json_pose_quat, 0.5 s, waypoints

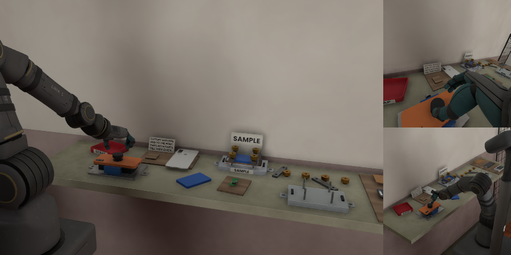R 492 -10 94, 50 28 -82, 55 -83 5, 47, tips 13 10 105, 18 69 105, 4 70 105. Base. Camera -526 -501 512, 93 23 -30, 24 -97 2
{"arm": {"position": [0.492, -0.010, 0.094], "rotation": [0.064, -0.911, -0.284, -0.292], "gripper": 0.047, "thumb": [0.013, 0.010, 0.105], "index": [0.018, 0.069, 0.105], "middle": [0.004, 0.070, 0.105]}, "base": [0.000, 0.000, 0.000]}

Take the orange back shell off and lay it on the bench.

{"arm": {"position": [0.502, -0.007, 0.056], "gripper": 0.045, "thumb": [0.013, 0.011, 0.105], "index": [0.018, 0.068, 0.105], "middle": [0.004, 0.068, 0.105]}}
